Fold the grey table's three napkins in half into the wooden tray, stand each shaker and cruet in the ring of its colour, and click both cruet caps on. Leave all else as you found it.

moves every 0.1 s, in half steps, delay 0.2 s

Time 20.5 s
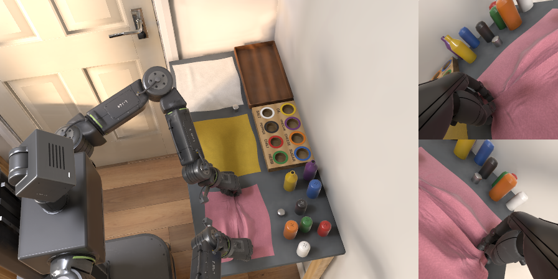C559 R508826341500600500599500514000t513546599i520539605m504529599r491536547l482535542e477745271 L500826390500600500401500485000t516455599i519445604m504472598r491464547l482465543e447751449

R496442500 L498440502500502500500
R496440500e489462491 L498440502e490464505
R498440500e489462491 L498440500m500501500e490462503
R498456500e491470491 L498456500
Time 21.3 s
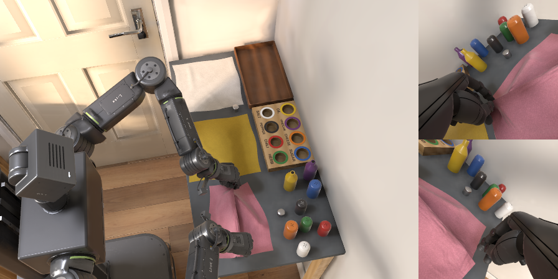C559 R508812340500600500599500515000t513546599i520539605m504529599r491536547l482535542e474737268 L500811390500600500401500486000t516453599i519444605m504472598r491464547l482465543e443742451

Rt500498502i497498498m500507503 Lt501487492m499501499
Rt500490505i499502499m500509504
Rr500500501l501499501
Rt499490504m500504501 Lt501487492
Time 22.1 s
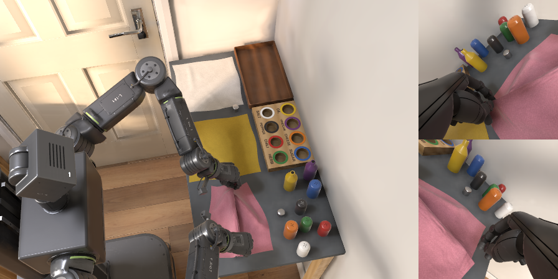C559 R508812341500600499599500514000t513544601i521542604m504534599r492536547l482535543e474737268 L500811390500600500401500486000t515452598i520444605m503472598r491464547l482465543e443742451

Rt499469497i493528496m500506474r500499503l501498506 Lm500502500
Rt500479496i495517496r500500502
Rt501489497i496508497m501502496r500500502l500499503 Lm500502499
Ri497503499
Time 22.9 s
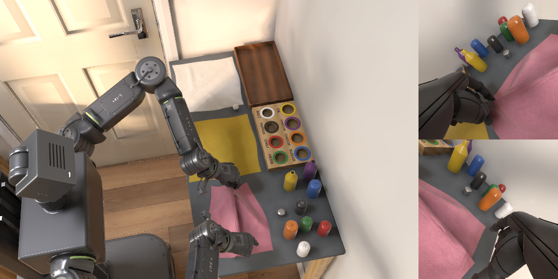C559 R508812341500600499599500514057t512492604i513587605m505537562r492534555l482533550e474737268 L500811390500600500401500486000t515452599i520444605m504473598r491464547l482465543e443742451

R494520522t500505500i500490500
R495526518t500504500i500496500
R495528512502500498500i500495500
R498530506t500509500i500496500r500500499
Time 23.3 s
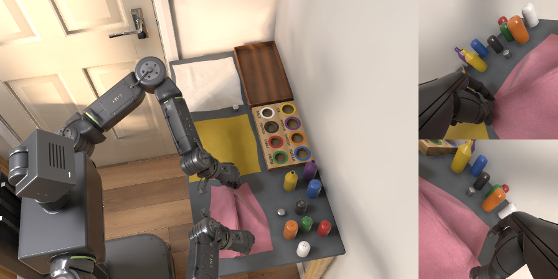C559 R507814343500600499599500514036t513506604i512573605m505537562r492534556l482533550e476738271 L500811390500600500401500486000t515452599i520444605m504473598r491464547l482465543e443742451

R498532502t500501500i500498500r500501500
R498534500t500506500i500494500r500500499
R498534500t500497500i500501500r500500501
R498530500i500501500
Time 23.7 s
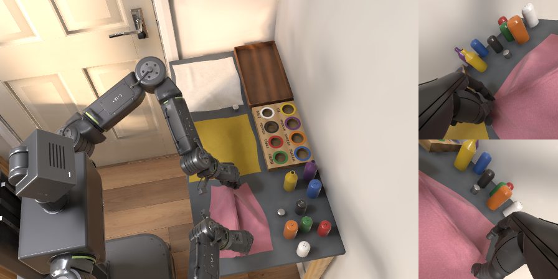C559 R507819345500600500599500514029t513511604i513569606m505537562r492534555l482533550e477741273 L500811390500600500401500486000t515452599i520444605m504473598r491464547l482465543e443742451

R498524500e505512510
hold
hold
hold
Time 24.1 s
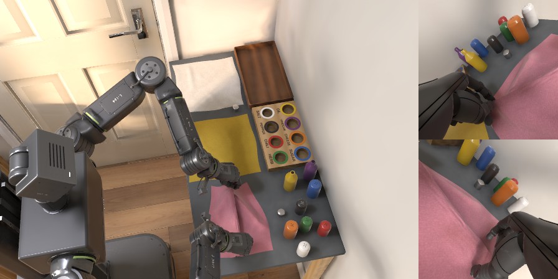C559 R507824345500600500599500514031t513509604i513569606m505537562r492534556l482533550e478745273 L500811390500600500401500486000t515452599i520444605m504473598r491464547l482465543e443742451

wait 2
R498500500
R498502500
R498504500
R498506500
R498506500
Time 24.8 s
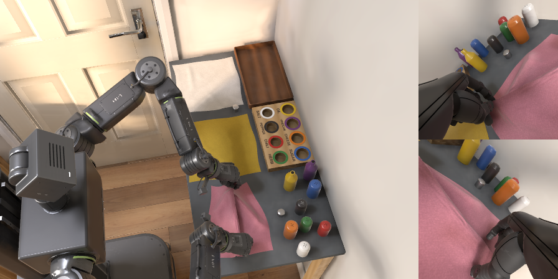C559 R507825345500600500599500514031t513509604i513569606m505537562r492534556l482533550e478745274 L500811390500600500401500486000t515452599i520444605m504473598r491464547l482465543e443742451

R498506500
R498506500
hold
hold
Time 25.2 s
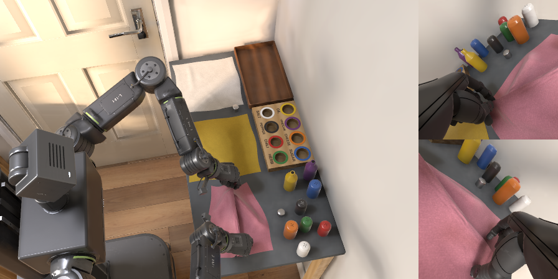C559 R507826345501600500599499514031t513509604i512569606m505537562r492534556l482533550e478745274 L500811390500600500401500486000t515452599i520444605m504473598r491464547l482465543e443742451

Rt500501500
Rt500505500i500495500
hold
R498504498
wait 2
Rt501501500i501500500
Rt501507500i501494500m500500499r500500499
Rt501513499i502488499m500500497r500500497l500500498
R498502500t501517498i502484498
R498504500t501517497i502484497m500500497l501500498
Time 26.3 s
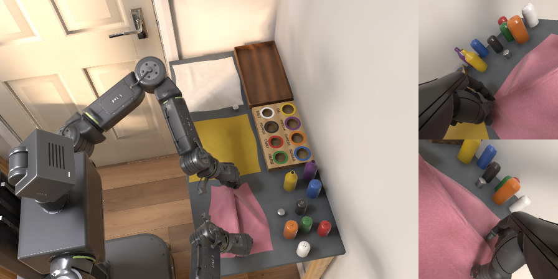C559 R507826345501600500599499514031t513509604i512568606m505537562r492534556l482533550e478746274 L500811390500600500401500486000t515452599i520444605m504473598r491464547l482465543e443742451

Rt501516497i501487497m500500497r500500498l501500498
Rt501513498i500491498r500500498
Rm500500497r500500498l500500498
Rt500508498i500495499r500500498l500500498
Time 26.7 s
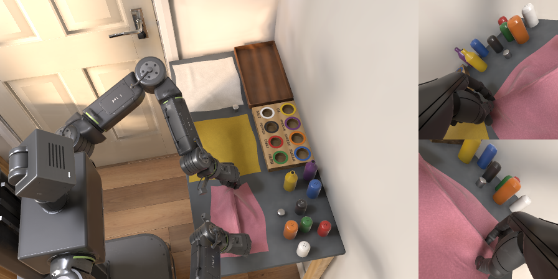C559 R507826345500600500599500514008t513524603i514551603m505537558r492534553l483533548e478746274 L500811390500600500401500486000t515452599i520444605m504473598r491464547l482465543e443742451

R498502500t500507498i500495499m500500498r500500498
Rt500507498i500495499m500500498r500500498l500500498
R498504500i501495499r500500498
Rt501507498i501494498m500501498r500501498l500501499
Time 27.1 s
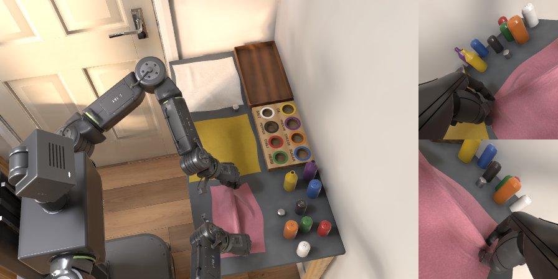C559 R507826345500600500599500514000t513533601i514546602m505537555r492534550l483533545e478746274 L500811390500600500401500486000t515452599i520444605m504473598r491464547l482465543e443742451

Ri501493498l500501499
hold
Rr499501499l500501499
Rt500508498i501493498
R496502498
Ri501492498r500501499l500501500
R498504498t501509497
Ri502491497
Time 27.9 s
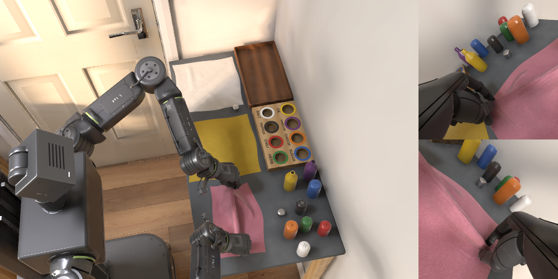C559 R507826345501600500599499514000t513533603i514546603m505538553r491535547l482535543e478746274 L500811390500600500401500486000t515452599i520444605m504473598r491464547l482465543e443742451

Rt501510497r500501500
hold
Ri501490496
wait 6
R496496500 L498496500
R496486498 L498494500
R496472498 L498490498
R498456498t501510496 L498486498
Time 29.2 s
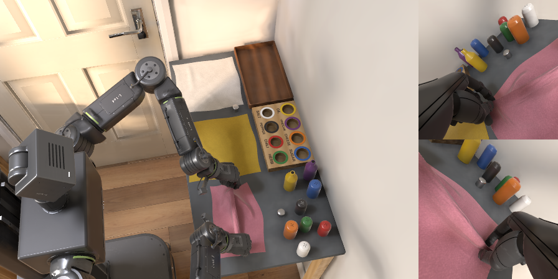C559 R507826345501600500599499514000t513533603i514546604m505538553r492536547l482535543e478746274 L500811390500600500401500486000t515452599i520444605m504473598r491464547l482465543e443742451

R498446498498500502500 L498480498
R498444498 L498478500
R498444498e489462491 L498476500
R498444500e489464493 L498474500
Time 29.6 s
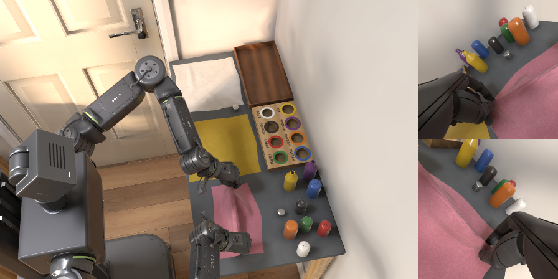C559 R507820344500600500599500514000t513533603i514546604m505538553r492536547l482535543e477743273 L500809390500600500401500486000t515452599i520444605m504473598r491464547l482465543e443741451

R498442500e489464493 L498470500
R498444500e489468491 L498466500
R498444498e487468489 L496462500
R498444498 L496458500
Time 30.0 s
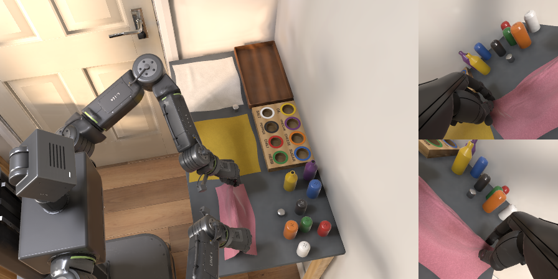C559 R507811344499600499599501514000t513533603i514546604m505538553r492536547l482535543e475737271 L500806390500600500401500486000t515452599i520444605m504473598r491464547l482465543e442740451

R498444498 L498454500
R498444498 L498450500
R498444498 L498448500
R498446498 L498446500e488472501
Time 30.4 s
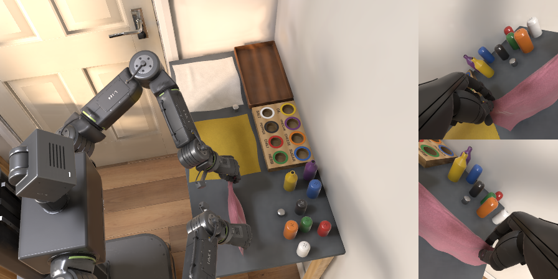C559 R507803344499600499599501514000t513533603i514546604m505538553r492536547l482535543e473732270 L500799390500600500401500486000t515452599i520444605m504473598r491464547l482465543e441736452

R498452498 L498452500e488468497
R496464498 L496460500e490468495
R496478498 L496476500e494480496
Le498492498
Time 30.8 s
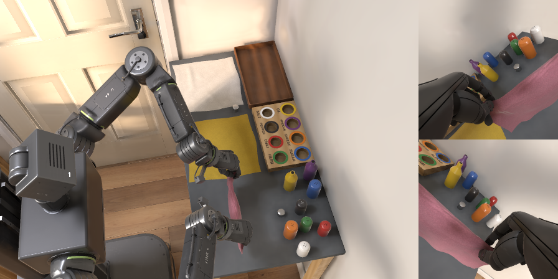C559 R507794344499600499599501515000t513533603i514546604m505538553r492536547l482535543e471728268 L500791390500600500401500486000t515452599i520444605m504473598r491464547l482465543e439732452

R498496500
hold
hold
L498498500
